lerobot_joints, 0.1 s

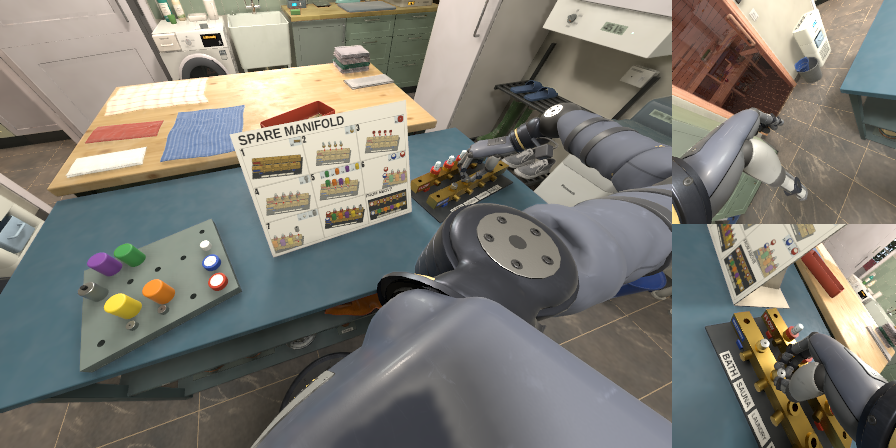R joints 92 123 -101 73 128 -70 -77, 185 -712 72, 1 0 -100, 95 31 1, 6, tips 15 36 124, 25 58 125, 4 56 125, -10 43 56, -22 42 51. L joints 58 134 -56 123 96 -53 30, 296 559 238, 0 0 -100, -88 -48 0, 96, tips 15 12 123, 21 -106 124, 4 -106 125, -13 -107 122, -28 -104 102. Torso joints 681. Base. Head -45 52. Camera 101 -51 525, 43 -43 -79, -71 -70 0
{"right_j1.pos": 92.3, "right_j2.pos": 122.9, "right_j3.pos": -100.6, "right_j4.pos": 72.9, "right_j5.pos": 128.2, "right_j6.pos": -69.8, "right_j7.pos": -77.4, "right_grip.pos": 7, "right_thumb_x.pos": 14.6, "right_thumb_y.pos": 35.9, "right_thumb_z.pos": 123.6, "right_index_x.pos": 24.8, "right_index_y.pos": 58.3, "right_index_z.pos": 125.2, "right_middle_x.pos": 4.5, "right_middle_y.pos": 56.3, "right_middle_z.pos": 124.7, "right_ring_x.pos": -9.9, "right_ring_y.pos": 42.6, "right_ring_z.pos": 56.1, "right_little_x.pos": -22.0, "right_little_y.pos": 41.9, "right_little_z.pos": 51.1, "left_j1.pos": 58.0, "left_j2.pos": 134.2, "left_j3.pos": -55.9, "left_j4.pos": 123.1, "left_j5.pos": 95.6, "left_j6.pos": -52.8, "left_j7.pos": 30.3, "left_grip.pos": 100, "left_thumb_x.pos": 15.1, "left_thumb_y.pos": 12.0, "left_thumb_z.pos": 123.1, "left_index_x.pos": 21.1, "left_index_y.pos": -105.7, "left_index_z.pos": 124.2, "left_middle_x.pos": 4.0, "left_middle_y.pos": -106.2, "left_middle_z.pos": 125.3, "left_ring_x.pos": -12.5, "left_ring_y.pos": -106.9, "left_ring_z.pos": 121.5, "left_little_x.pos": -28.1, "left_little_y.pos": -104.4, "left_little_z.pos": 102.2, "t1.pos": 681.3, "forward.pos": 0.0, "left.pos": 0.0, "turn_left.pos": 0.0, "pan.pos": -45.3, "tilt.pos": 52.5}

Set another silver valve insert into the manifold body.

{"right_j1.pos": 92.1, "right_j2.pos": 122.7, "right_j3.pos": -100.4, "right_j4.pos": 72.9, "right_j5.pos": 128.0, "right_j6.pos": -70.2, "right_j7.pos": -77.2, "right_grip.pos": 0, "right_thumb_x.pos": 15.1, "right_thumb_y.pos": 38.9, "right_thumb_z.pos": 122.6, "right_index_x.pos": 24.2, "right_index_y.pos": 56.9, "right_index_z.pos": 124.7, "right_middle_x.pos": 4.6, "right_middle_y.pos": 55.3, "right_middle_z.pos": 124.2, "right_ring_x.pos": -10.0, "right_ring_y.pos": 42.0, "right_ring_z.pos": 56.3, "right_little_x.pos": -21.5, "right_little_y.pos": 41.5, "right_little_z.pos": 51.2, "left_j1.pos": 57.9, "left_j2.pos": 134.2, "left_j3.pos": -55.6, "left_j4.pos": 123.2, "left_j5.pos": 95.6, "left_j6.pos": -52.9, "left_j7.pos": 30.4, "left_grip.pos": 100, "left_thumb_x.pos": 15.1, "left_thumb_y.pos": 12.0, "left_thumb_z.pos": 123.1, "left_index_x.pos": 21.1, "left_index_y.pos": -105.7, "left_index_z.pos": 124.2, "left_middle_x.pos": 4.0, "left_middle_y.pos": -106.2, "left_middle_z.pos": 125.3, "left_ring_x.pos": -12.5, "left_ring_y.pos": -106.9, "left_ring_z.pos": 121.5, "left_little_x.pos": -28.1, "left_little_y.pos": -104.4, "left_little_z.pos": 102.2, "t1.pos": 680.7, "forward.pos": 0.0, "left.pos": 0.0, "turn_left.pos": 0.0, "pan.pos": -45.3, "tilt.pos": 52.5}
